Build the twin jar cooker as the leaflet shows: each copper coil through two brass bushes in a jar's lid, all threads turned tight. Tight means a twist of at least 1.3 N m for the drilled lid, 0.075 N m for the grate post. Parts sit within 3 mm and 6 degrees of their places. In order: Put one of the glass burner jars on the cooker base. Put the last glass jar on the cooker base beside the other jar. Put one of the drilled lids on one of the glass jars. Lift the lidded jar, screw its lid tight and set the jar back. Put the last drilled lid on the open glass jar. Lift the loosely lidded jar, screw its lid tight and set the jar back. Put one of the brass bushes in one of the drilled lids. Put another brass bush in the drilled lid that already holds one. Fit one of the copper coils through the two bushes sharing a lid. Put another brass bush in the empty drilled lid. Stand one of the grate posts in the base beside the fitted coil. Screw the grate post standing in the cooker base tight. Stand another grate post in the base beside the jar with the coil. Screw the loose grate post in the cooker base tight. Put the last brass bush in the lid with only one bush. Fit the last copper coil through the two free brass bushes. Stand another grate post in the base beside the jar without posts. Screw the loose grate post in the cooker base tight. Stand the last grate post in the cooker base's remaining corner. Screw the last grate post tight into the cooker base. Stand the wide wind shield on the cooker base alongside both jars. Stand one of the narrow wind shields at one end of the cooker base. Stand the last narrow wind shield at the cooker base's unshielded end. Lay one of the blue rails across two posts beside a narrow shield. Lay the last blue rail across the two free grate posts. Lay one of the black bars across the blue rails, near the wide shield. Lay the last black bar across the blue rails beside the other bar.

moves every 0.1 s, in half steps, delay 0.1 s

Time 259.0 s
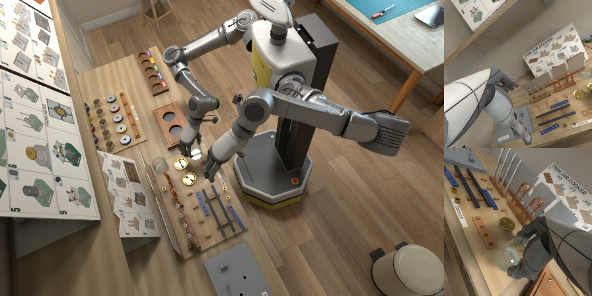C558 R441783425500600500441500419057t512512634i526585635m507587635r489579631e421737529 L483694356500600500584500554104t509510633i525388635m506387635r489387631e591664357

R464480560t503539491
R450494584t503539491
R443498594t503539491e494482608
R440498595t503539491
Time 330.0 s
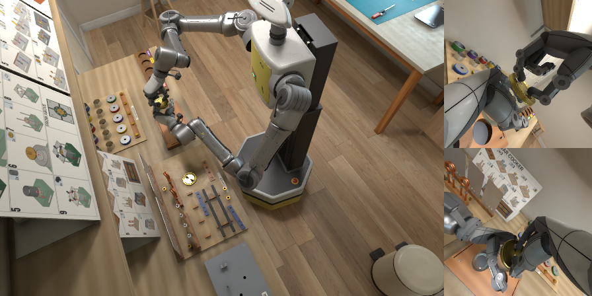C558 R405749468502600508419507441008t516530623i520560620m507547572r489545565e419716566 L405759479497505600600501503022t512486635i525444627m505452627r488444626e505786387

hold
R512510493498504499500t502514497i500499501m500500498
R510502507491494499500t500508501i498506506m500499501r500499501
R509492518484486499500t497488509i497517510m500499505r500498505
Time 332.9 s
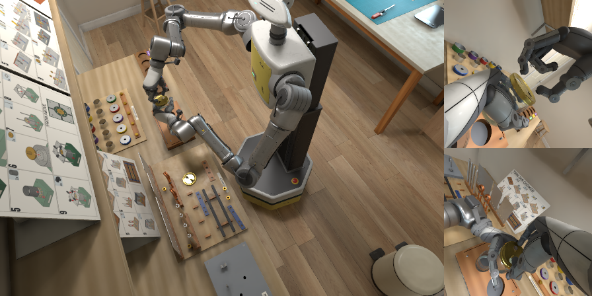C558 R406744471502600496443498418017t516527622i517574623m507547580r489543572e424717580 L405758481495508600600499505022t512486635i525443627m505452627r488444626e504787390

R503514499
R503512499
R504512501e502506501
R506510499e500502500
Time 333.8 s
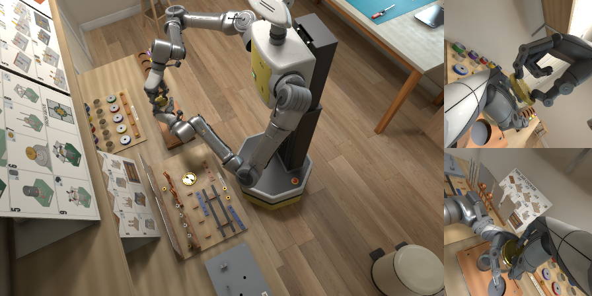C558 R406747471502600496444498417016t516528622i518573623m507547580r489543572e424718580 L405759481495507600600500505022t512486635i525443627m505452627r488444626e505787390

Rt500504501i500496501
Rt501504500
Rt501505500i501496500
Rt501505500i501496500
R503504499i500496500
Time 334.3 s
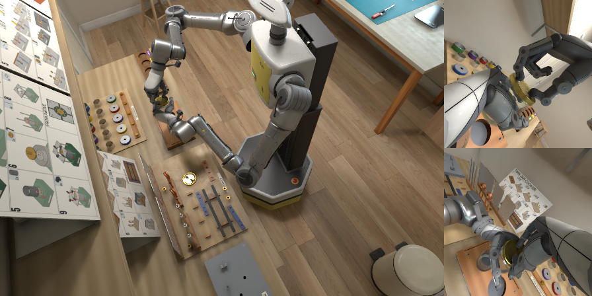C558 R406747471502600496444498417009t517532622i518569623m507547580r489543572e424718580 L405759481495507600600500505022t512486635i525443627m505452627r488444626e505787390

Rt500501501i500496501
Ri500501500
Rt500503499i500498499m500500499r500500499
Rt501505498i501496498m500500497r500500497
Rt500505498m500500496r500500497
Rt500505499r500500497
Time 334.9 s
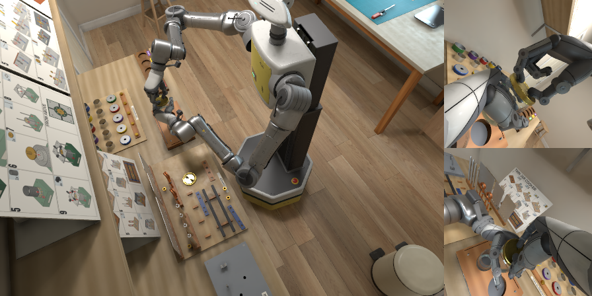C558 R406748471502600497443499418006t517535622i519566623m507547578r489543570e424718580 L405758481495508600600500505022t512486635i525443627m505452627r488444626e504787390

Rt500505499m500500497r500500497
Rt500505499m500500497
Rr500501498
R504504498
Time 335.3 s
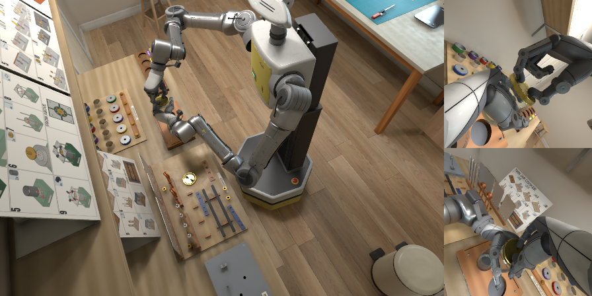C558 R406748471502600497443499418006t517535622i519566623m507547574r489544566e424718580 L405759481495508600600500505022t512486635i525443627m505452627r488444626e504787390

R505510493502502501500
R505514489504504501500t500506498m500501499r500501499
R505512486507506500500t501507498i501495498m500501498r500501498
R506510485507508500500
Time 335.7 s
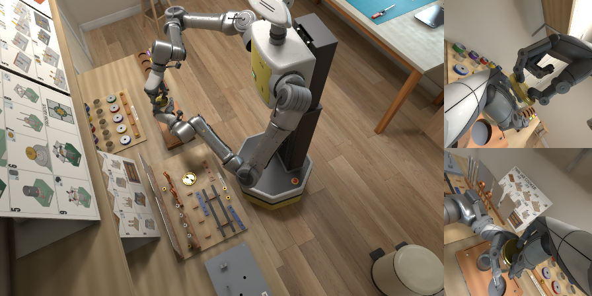C558 R406748470502600498442500419006t517534622i519565623m507547573r489545565e423718577 L405759480495507600600500505022t512486635i525443627m505452627r488444626e505787390

R506510485507514500500t501510498i500495499m500500497r500501497
R507508486504520501500
R507508490502526501500t501511498i500496499m500501497r500501498
R507508493502528501500
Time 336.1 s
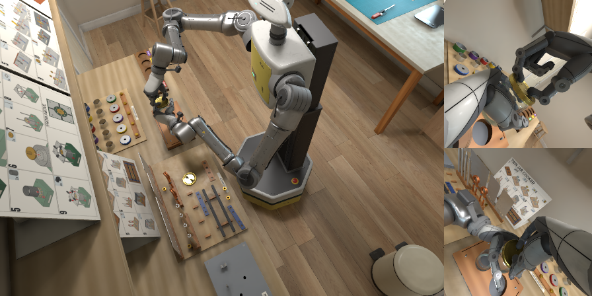C558 R406749468502600503434503425008t516531622i519562622m507548569r489546561e421718573 L405759480496506600600500504022t512486635i525443627m505452627r488444626e505787389

R507508493500532500500t501511498i500499499
R509508494499534502500t501510499i499501500m500500501r500499501
R509508494499536502500t501510498m500499503r500499502
R509508494500532500500
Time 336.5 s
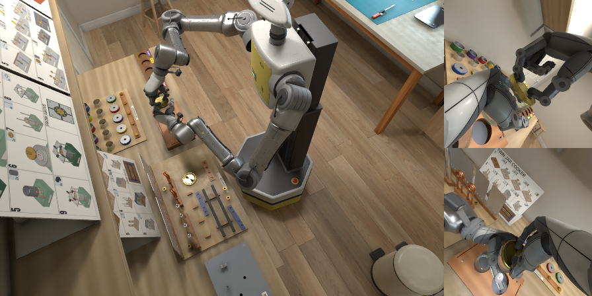C558 R406749468502600502422503437009t516530623i521561622m507549569r489546562e420718570 L405759480498505600600501502023t512487635i525443627m505452627r488444626e504785386

R507508493500522500500
hold
Rt501511498i498499500
R509508494500510500500
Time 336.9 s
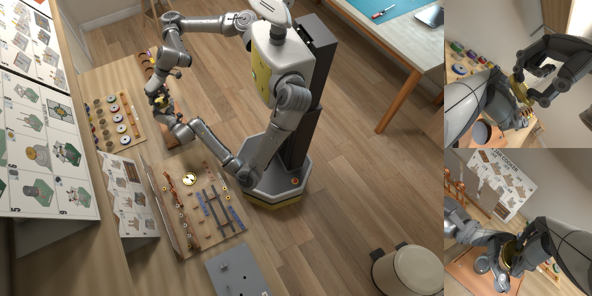C558 R406749468502600502417503444008t516530622i521561622m507548571r489546563e420718568 L405759480498505600600500502022t512486635i525443627m505452627r488444626e504785386

Rt501513497i499498499m500501498r500500499
hold
R508510491t501513497m500501498r500501498
R508512488503510499500
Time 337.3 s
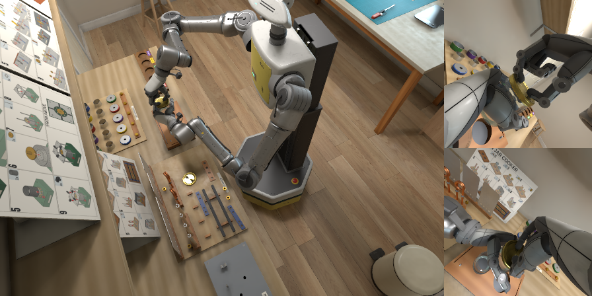C558 R406749468502600502417503444008t516530622i521561622m507549569r489546562e420718568 L405759479498505600600500502022t512486635i525443627m505452627r488444626e504785386

R509512487504514501500
R508512488502522501500
R510510490500526500500
R510510492500530500500
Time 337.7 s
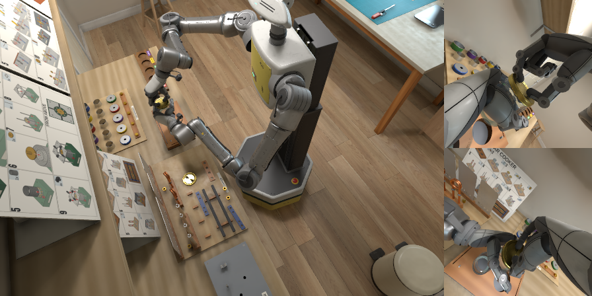C558 R406749468502600504414504449009t516530622i520561622m507549569r489547561e419718566 L405759479498505600600500502021t513486635i525444627m505452626r488445625e505785386

R510508492499524502500
R508508491499516502500
R508508491
hold
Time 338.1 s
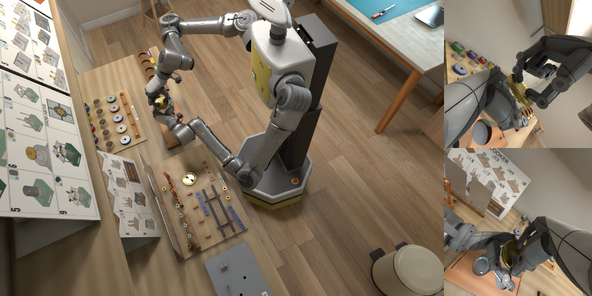C558 R406749468502600504410503457008t516531622i520562622m507549569r489547561e419718564 L405759479497505600600501503021t513485635i525444627m505453626r488445625e505785387

hold
R508510488502508501500
R510512485504510501500
R510512485502516501500
R509512487499524502500
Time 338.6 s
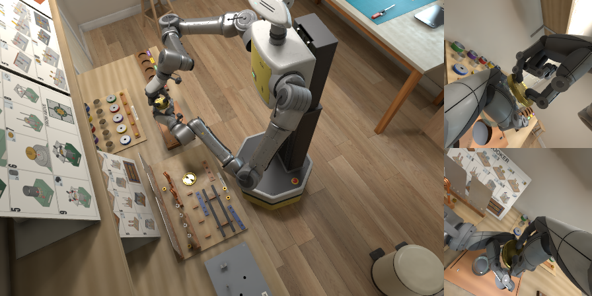C558 R406750467502600506410504458008t516531622i520562622m507549569r489547561e418718562 L405759479497504600600501503021t513485635i525444627m505453626r488445625e505785386

R510510490499528502500e494496467
R510510490501528503500e493486468
R510510490499522502500
hold
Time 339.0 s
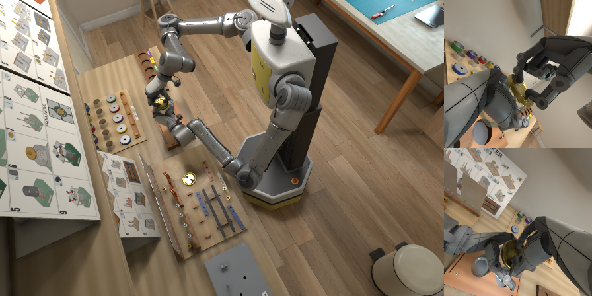C558 R406750467501600506406503467008t516531623i521562622m507549569r489547561e417715560 L405759478498504600600501502021t512486635i525444627m505453626r488444626e505784385

R510510490500514500500
hold
hold
R508506498493500500500t501509498i500498499m500500499
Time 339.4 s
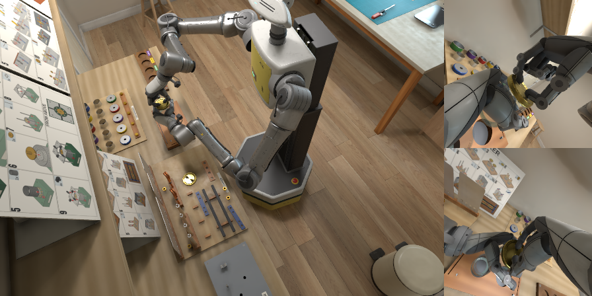C558 R406750467502600506405503468008t516531623i521562622m507549569r489547561e417715560 L405759478499504600600501501022t512486635i525444627m505453626r488444626e504784385

R509502508488488499500t500503500i499499500m500500499
R508498517486480500500t500499500i500499500m500500501
R505492521486478500500t500498500i501500500m500500501
R504480512491486499500t500497500
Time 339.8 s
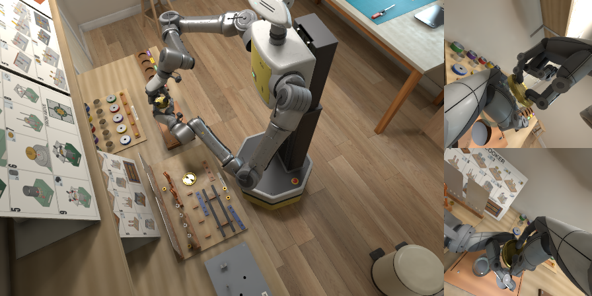C558 R406749470502600499411501455008t517532622i521563622m507549569r489547561e420717570 L405758480497506600600501503022t512486635i525444627m505453626r488444626e505786389

R503466507i500501499
R503458499t499496500i499502499
R501462498t499494500i498510501m500499504r500498504
R503474499t498491500i497513501m500500506r500499506
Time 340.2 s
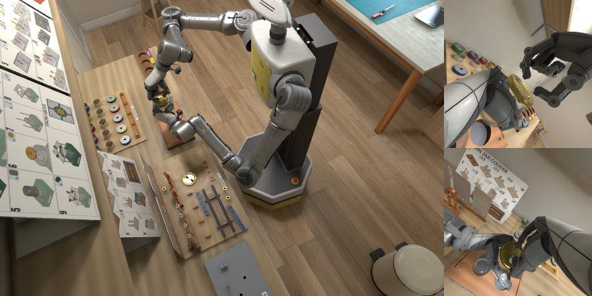C558 R406743471503600496412501452013t516528622i521566622m507549569r489547561e420713572 L405758481496508600600500504022t513486635i525443627m505452626r488444626e504786390

R502488501t498490502i497514501m500500506r500499506
Rt498490505i498512504m500499506r500499505
Rt497489508i498511507m500499505r500498504
Rt498490509i499511509m500499504r500499503
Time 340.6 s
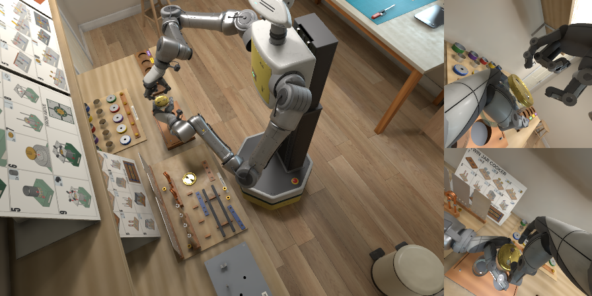C558 R406741471503600496412501452034t513515626i517584626m507548577r489544569e420712572 L405758481496508600600499505022t513486635i525443627m505452626r488444626e504786390

Rt498493506i499508507
Rt499497502i500504504r500500501
hold
Rt500498500i501501501m500500502
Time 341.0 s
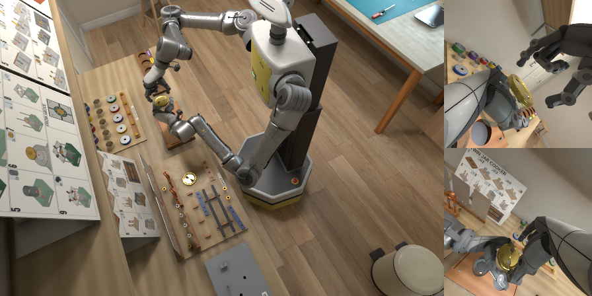C558 R406741471503600496412501452047t511507634i516594634m507547580r489543571e420712572 L405758481496508600600499505022t513486635i525443627m505452626r488444626e504786390

Rt499494500i503507501m499502516
Rt498489500i506513501m498515538
Rt498487500i506512501m499547549
Rt498489499i506510499m501560534
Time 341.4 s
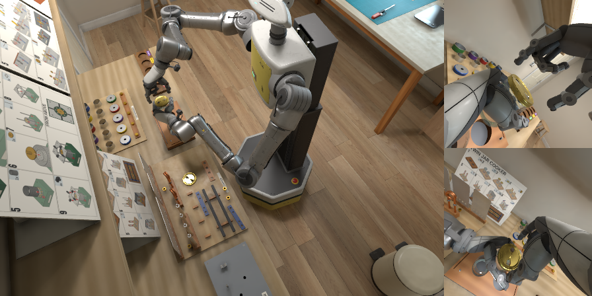C558 R406741471503600496412501452059t510500634i519602636m506550601r489543571e420712572 L405758481496508600600499505022t513486635i525443627m505452626r488444626e504786390

Rm502541512
Rm501522501
hold
Rm500505500
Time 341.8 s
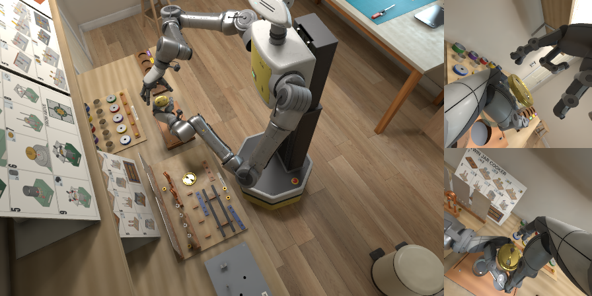C558 R406741471503600496412501452104t509489633i525612635m507610635r489543571e420712572 L405758481495508600600499505022t513486635i525443627m505452626r488444626e504786390

R503498499499498502500t500503501i500498501m500499500
R503500499499492502500t501506501i500494501m500495500
R504502501500484500500t501509501i500491501m500492500
R504504501500478500500t502510500i500490500m500490500
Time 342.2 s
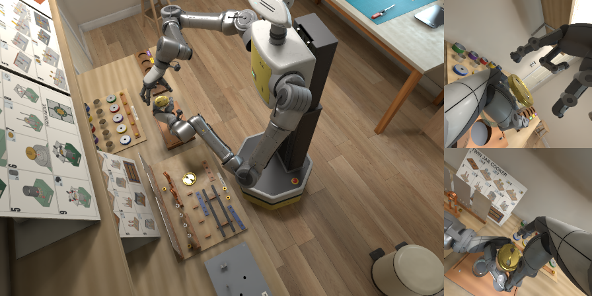C558 R406741471502600496414500449097t509494634i525607636m506609635r489543571e421713573 L405758481496508600600499505022t513486635i525443627m505452626r488444626e504786390

R503504499499476502500t502509500i500491499m500490500
R503504499497476501500t500505500i500499500m500497500
R504504501497474501500t500499500i500501500m501500500
R504506501497476501500t500501500i500499500m500498500
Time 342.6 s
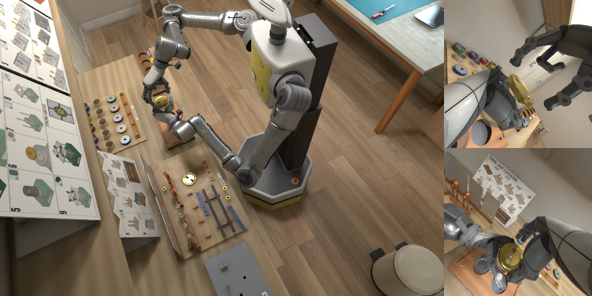C558 R406742471503600496424499435079t511504634i525599636m506599635r489543571e422714577 L405758481496508600600499505022t513486635i525443627m505452626r488444626e504786390

R503508499499480502500t500512500i500493500m500493500r500500499
R503512499500486500500t501526499i500488500m500487499r500500497
R504514498t500498500i500501500m500501500r500500501
R503516499i500505499m500505500
